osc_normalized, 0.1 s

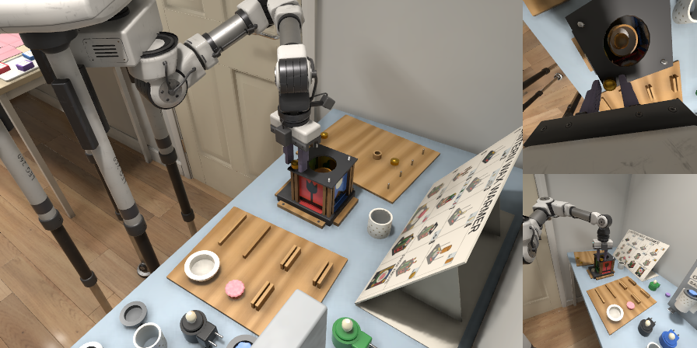R 585 -146 145, 0 0 -100, 75 -66 0, 33. Base. Camera 647 -860 754, -15 73 -66, 99 13 -8

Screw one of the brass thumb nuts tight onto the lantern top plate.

[0.000, 0.000, 0.000, 0.002, -0.001, 0.008, 0.40, 0.000, 0.000, 0.000]
